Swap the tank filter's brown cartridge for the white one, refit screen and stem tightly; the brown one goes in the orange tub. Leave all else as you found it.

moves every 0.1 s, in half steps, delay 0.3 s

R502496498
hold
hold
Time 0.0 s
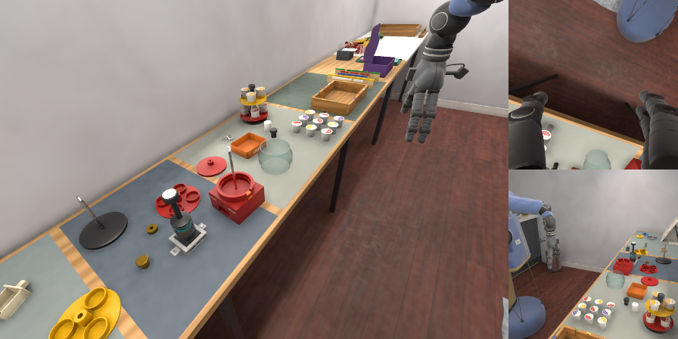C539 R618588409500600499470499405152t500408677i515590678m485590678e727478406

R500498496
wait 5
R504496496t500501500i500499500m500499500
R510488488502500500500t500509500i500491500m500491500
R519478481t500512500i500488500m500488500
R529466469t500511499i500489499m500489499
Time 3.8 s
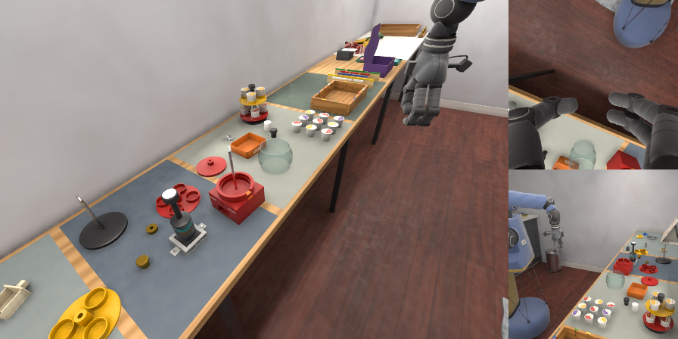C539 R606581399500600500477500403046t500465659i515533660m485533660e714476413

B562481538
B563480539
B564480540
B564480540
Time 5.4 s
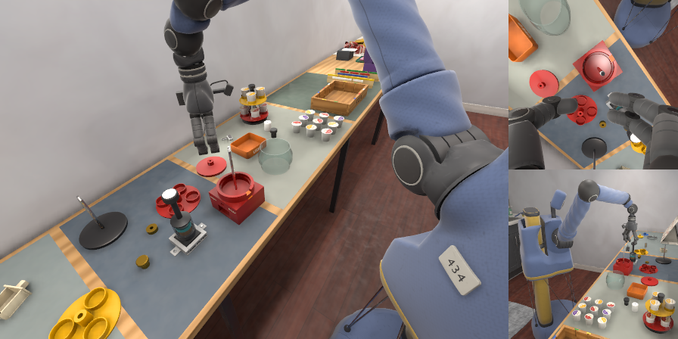C539 R466581382500600500517500401046t500465659i515533660m485533660e560475438

hold
R495496484500510500500
R485492469500520500500
R478490453500534500500
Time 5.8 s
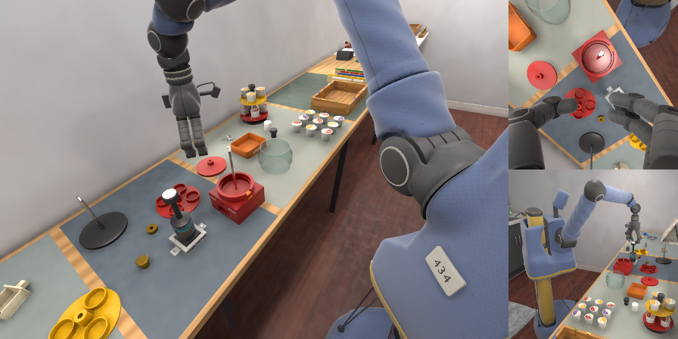C539 R460580380500600500519500402046t500465659i515533660m485533660e553476437

R474486443500548500500
R471484435500564500500
R467484429500574502500
R467486429500576502500
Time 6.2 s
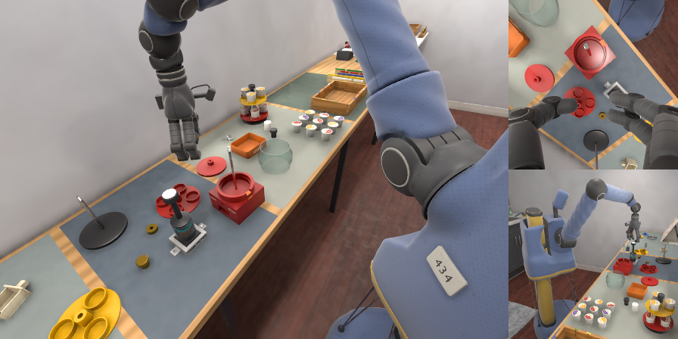C539 R457579374500600500504500400046t500465659i515533660m485533660e549474434

R467490429498576502500
R471500435498566502500
R476510445498554502500
R485518463498538502500
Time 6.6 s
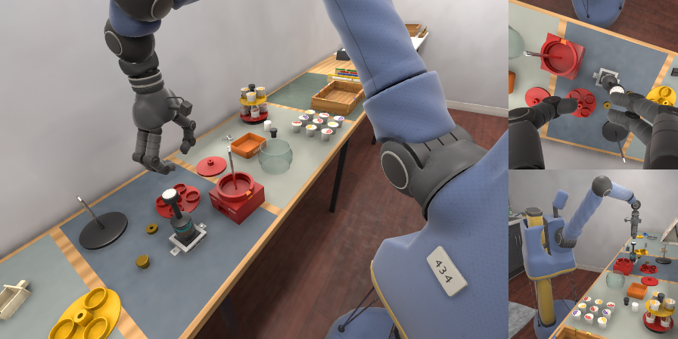C539 R450576360500600501453501412046t500465659i515533660m485533660e537471424

R495522480498524500500
R500514492
R502502498500502502500
hold
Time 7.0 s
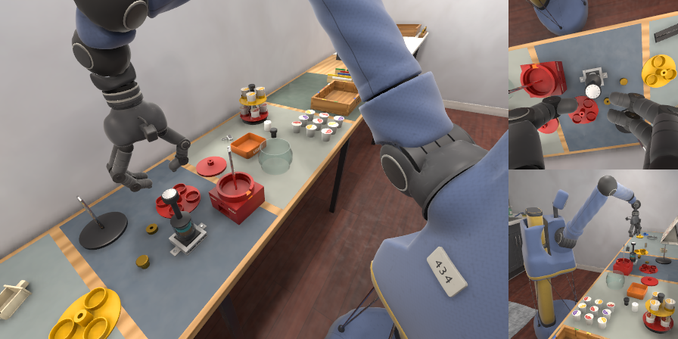C539 R444579348500600500421500439046t500465659i515533660m485533660e528471418

hold
R506512502
R508530506
R508544506
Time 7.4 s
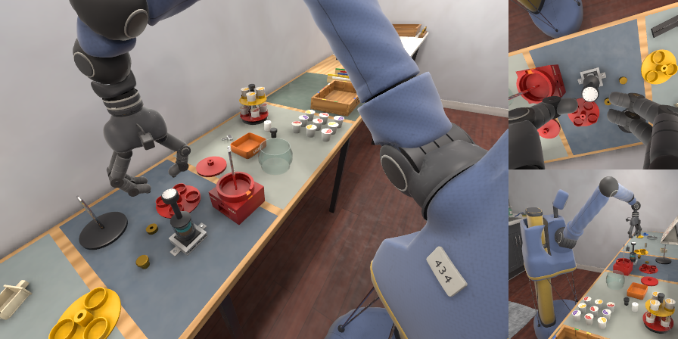C539 R444581347500600500418500443046t500465659i515533660m485533660e526472418

R506550504
R504548500
R502540498
R502528498
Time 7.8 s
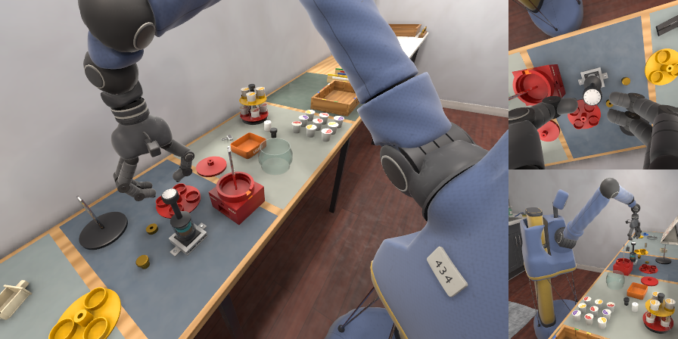C539 R445587349500600500418500443046t500465659i515533660m485533660e525475421

R504520498
R504508498
R502500498
hold
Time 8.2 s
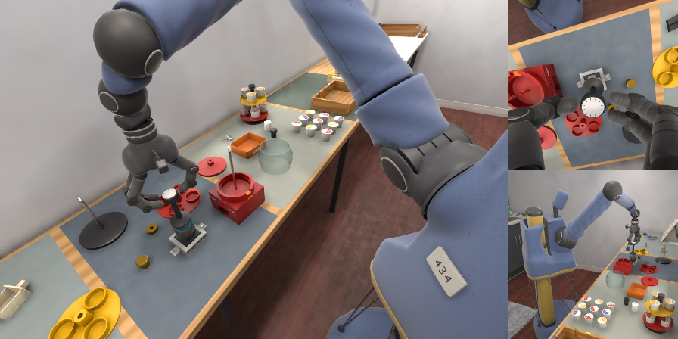C539 R445596349500600500418500443046t500465659i515533660m485533660e521479422

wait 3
R502496498
hold
hold
Rt500503500i500495500m500495500
Rt500504500
Ri500495500m500495500
Rt500506500i500495500m500495500
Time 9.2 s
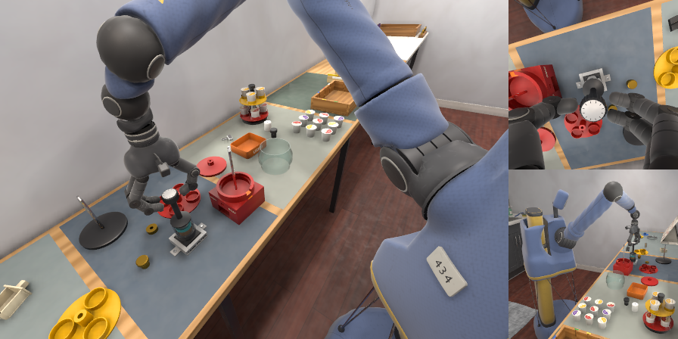C539 R445598349500600500418500442046t500465659i515533660m485533660e520479422

Ri500495500m500495500
Rt500504500i500495500m500495500
Rt500498500i500495500m500499500
Rt500501499i500498499m500497499
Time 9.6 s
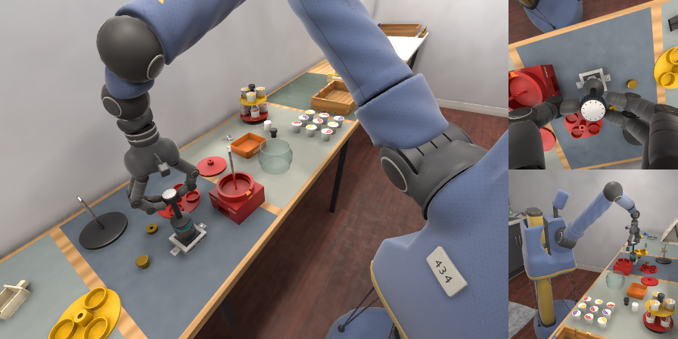C539 R445598349500600500418500442036t500469659i515528660m485528660e520479422

Rt500509495i500494496m500492496
Rt500515492i500490494m500488494
R502496498500498500500t500512495i500492496m500491496e494510506
R502496498500488500500t500512495i500491497m500490496e487522515
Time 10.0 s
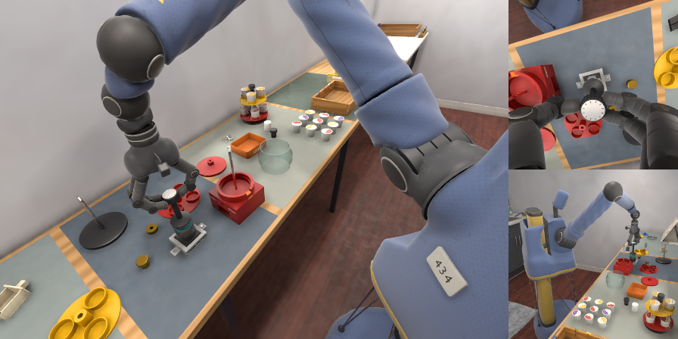C539 R445598349500600500418500442031t500470659i515524660m485525660e520479422

R502496498500476500500e483530519
R502496498500458500500
R502498498500440500500t500513495i500489496m500489496
R502496498500424500500t500514494i500488495m500487495e500494494
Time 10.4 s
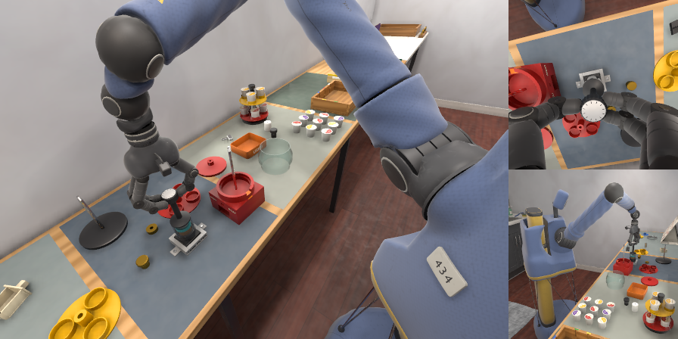C539 R445598349500600500422500437028t500472658i515523659m485524659e520481424

R502496498500410498500t500516492i500487494m500486494
R500498500500404500500
R500496500500404500500
R502494498502406500500t500516493e504488488
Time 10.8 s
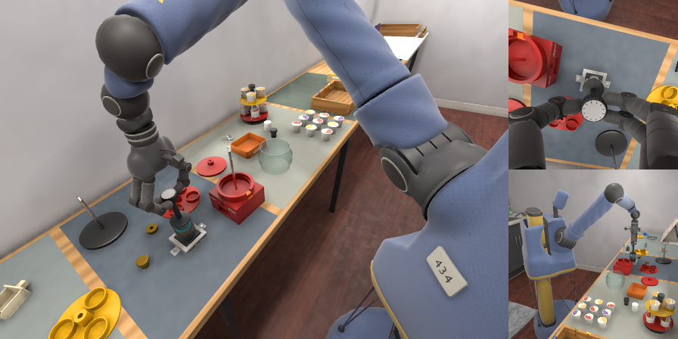C539 R445598349500600500460500408028t500473658i515523660m485524660e519482424

R502496498502406500500
R502496498500404500500
R502496498500404500500
R502496498500404500500
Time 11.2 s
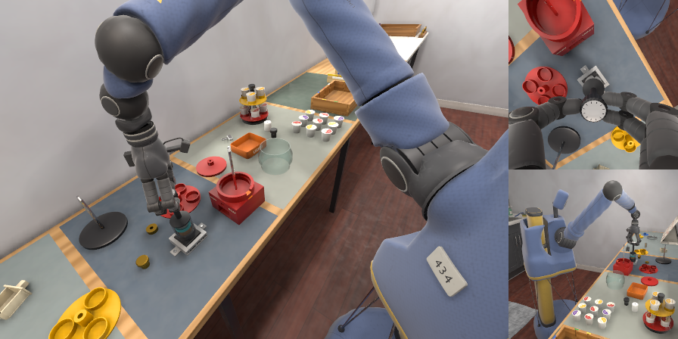C539 R445598349500600500531500405028t500473658i515523659m485524660e521478421

R500494498500404500500
R500496498500406500500e505488486
R502496496500406500500
R502496498500404500500
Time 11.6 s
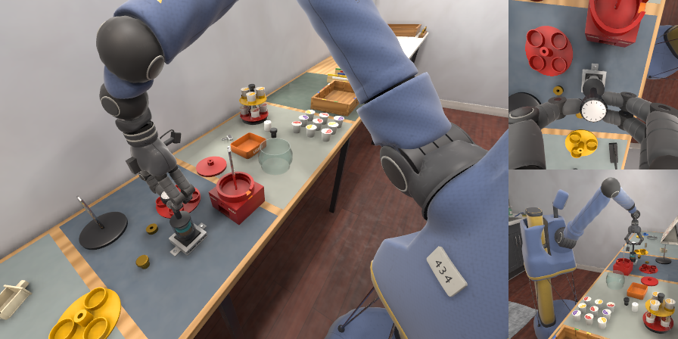C539 R444598349500600500587500450028t500473658i515523659m485524660e523474418

R502494498500404500500
R502494496500406500500e505486486
R502496496500406502500
R502496498500404502500
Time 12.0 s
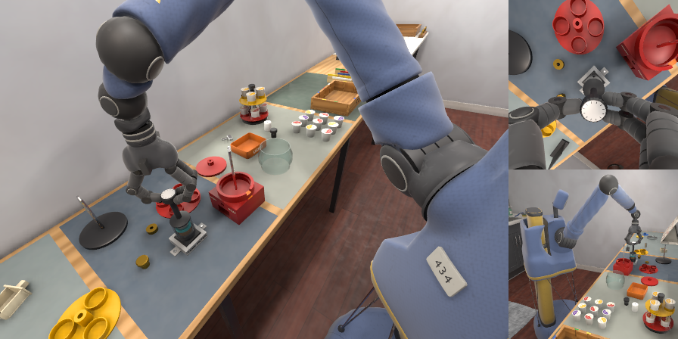C539 R444598349501600500598499520028t500473658i515523659m485524660e525470414

R504496498500404500500
R504496498500406500500e505490486
R502494498500406500500e502496496
R502496498500408500500e498504504
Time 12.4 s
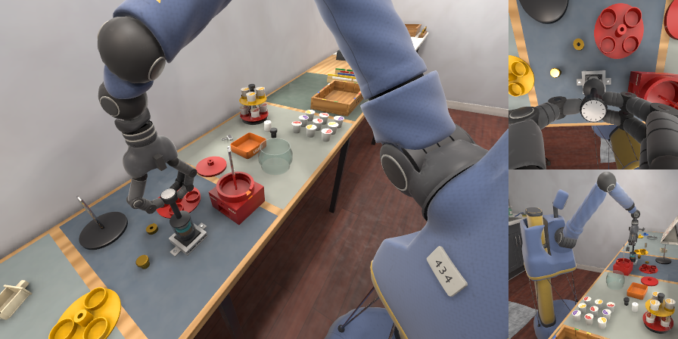C539 R444598348500600500560500580028t500473658i515523659m485524660e527466409

R502496498500422500500e489520524
R504496498500440500500e482532537
R502496498500466500500
hold
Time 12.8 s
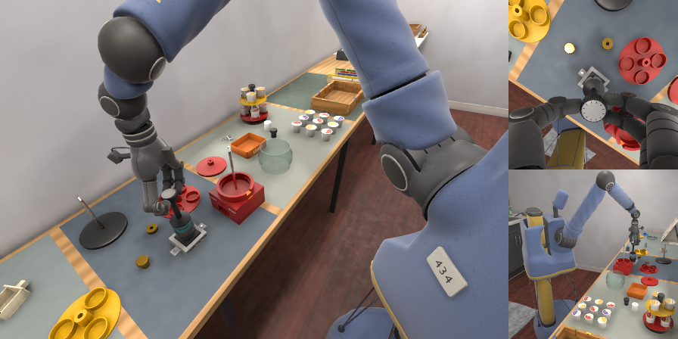C539 R445597348500600500495500600028t500473658i515523659m485524660e528464407

hold
R504496498
hold
Rt500508496i500493497m500493497e493514516
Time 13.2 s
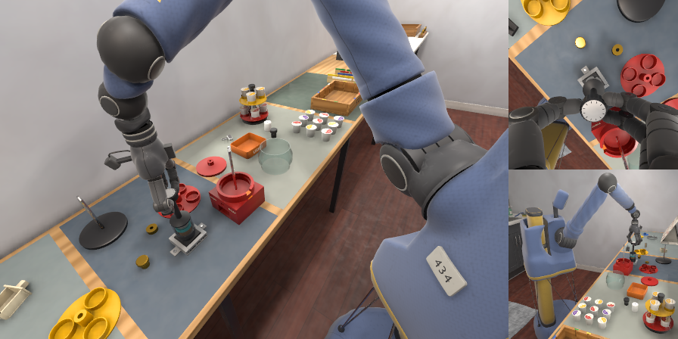C539 R444597348500600500474500596028t500473658i515523659m485524660e526467411

R502496498500502500500t500500501i500499500m500499500e489522522
Rt500499500i500501500m500501500e487522521
R502496498500504500500t500498500i500503500m500503500e487520521
R502498496500508500500t500497500i500504500m500503500e487522521
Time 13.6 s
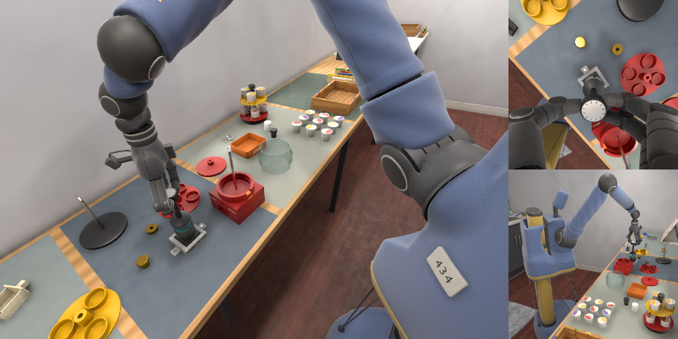C539 R445597348500600500474500597028t500472658i515523660m485524660e526468412

R502498498500510500500t500493501i500508500m500507500e487524519
R502498498500522500500t500495500i500508500m500507500e487522519
R502498498500540500500t500498500i500505500
R502498498500560500500m500502500
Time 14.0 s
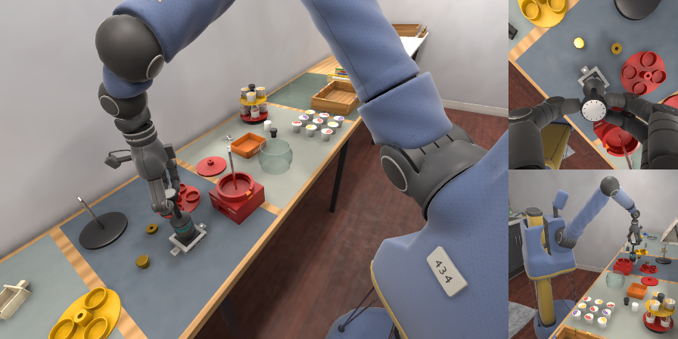C539 R445597348500600500479500598035t500469659i515526660m485528660e524472416

R504496498502580502500
R504496498502594502500m500499500e489522518
R502498498500598500500
R500498500500596500500
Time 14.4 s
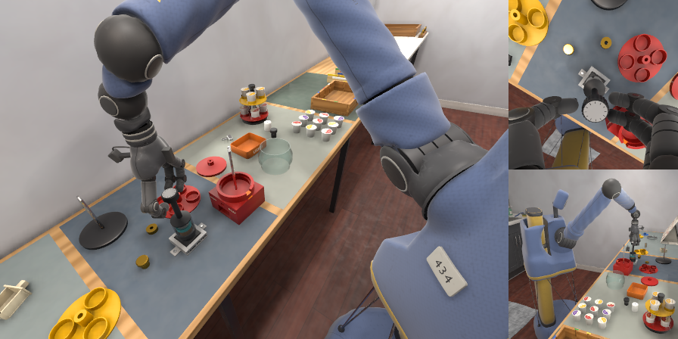C539 R444597348500600500515500599045t500466659i515533660m485533660e522475419

R502498500500596500500
R504496498500596502500e489522518
R502496498500596502500
R502498500500598500500
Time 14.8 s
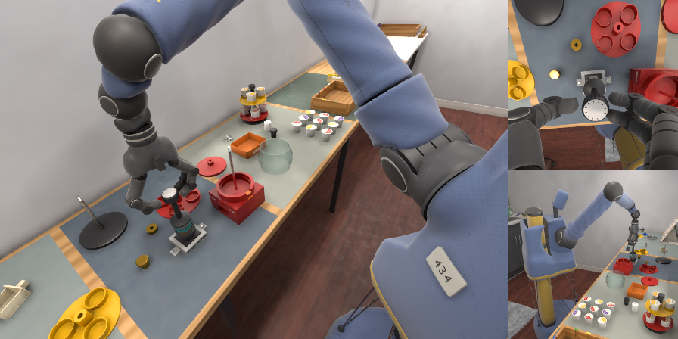C539 R444597349500600500577500563044t500466659i515533660m485533660e520479422

R502498498500598500500e487522513
R504498498500596500500
R504498500500596500500
R504498500500596500500
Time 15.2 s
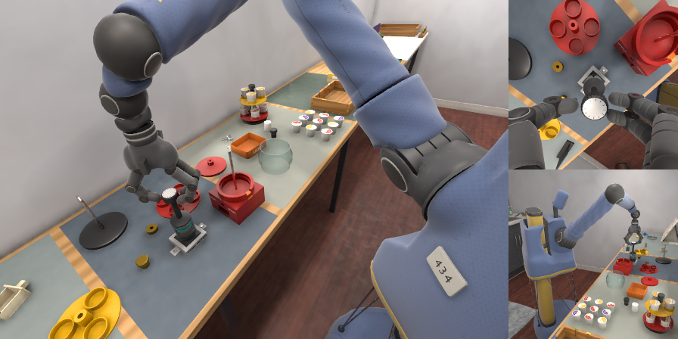C539 R444597349500600500600500494044t500466659i515533660m485533660e519483425

R504496498500596500500e488520511
R502496498502596500500
R502498498500594500500
R504498498500592502500e494520512
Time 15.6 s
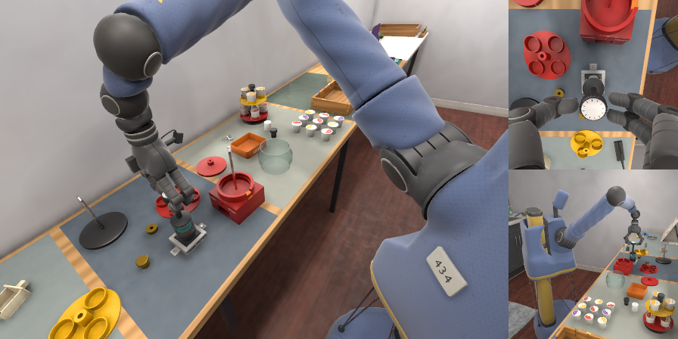C539 R445597349500600500570500429044t500466659i515533660m485533660e517486427

R504496498500592500500
R504498498500592500500
R502498498500592500500e490518510
R502496498500592500500
